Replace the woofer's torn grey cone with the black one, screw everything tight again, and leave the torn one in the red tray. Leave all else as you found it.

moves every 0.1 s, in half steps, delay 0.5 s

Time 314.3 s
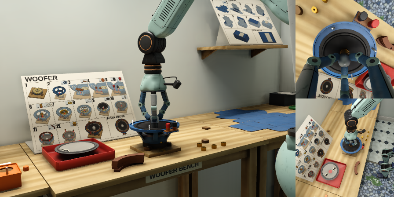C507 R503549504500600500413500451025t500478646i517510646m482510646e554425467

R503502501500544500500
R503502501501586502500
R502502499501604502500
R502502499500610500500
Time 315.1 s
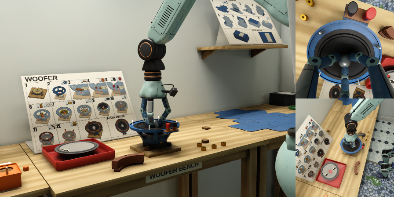C507 R502554504500600500402500481025t500479646i517510646m482511646e552428469

R502502499500610500500
R502502499500608500500
R501502497500608500500
R501502497500606500500
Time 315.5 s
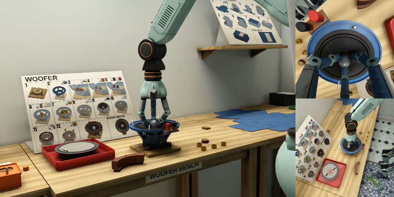C507 R502554504500600500419500559025t500479646i517510646m482511646e552428469

R501502497500608500500
R501502497500608500500
R499502498501606502500
R499502498501608502500
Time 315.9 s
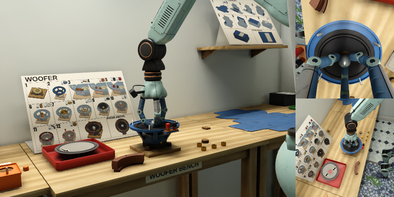C507 R502554504500600500488500599025t500479646i518510646m482510646e552428469

R499502498500608500500
R500502500500608500500
R500502500500606500500
R499502498500600500500
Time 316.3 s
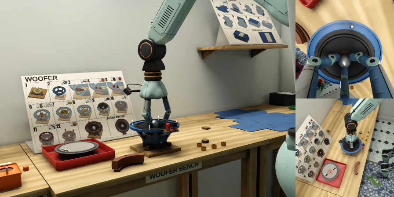C507 R503554504500600500564500577025t500479646i518510646m482510646e552428469

R500502500500564500500
hold
hold
hold
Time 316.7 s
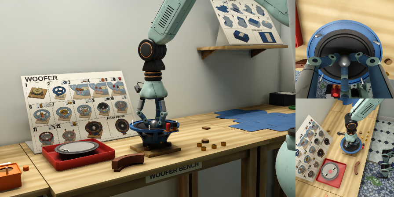C507 R503555504500600500600500506025t500479646i518510646m482510646e552428469

Rt500505498i494496497m506495497
Rt500501500i499500500m501500500
Rt500498500i502501500m498501500
R498502501t500496500i504502500m496502500
